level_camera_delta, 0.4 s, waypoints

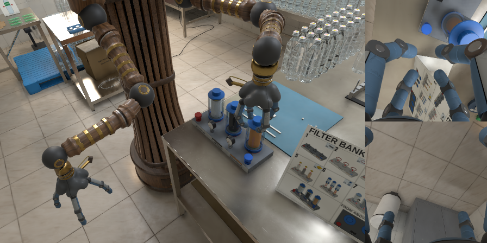R -506 932 532, 0 100 0, 27 0 -96, 195, tips 0 -110 179, 109 0 179, 0 109 179, -109 0 179. L 212 639 642, 0 100 0, -21 0 98, 47, tips 0 33 179, 33 0 179, 0 -34 179, -33 0 179. Base. Camera 924, -6 69 72, 100 8 0

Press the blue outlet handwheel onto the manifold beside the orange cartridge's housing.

done
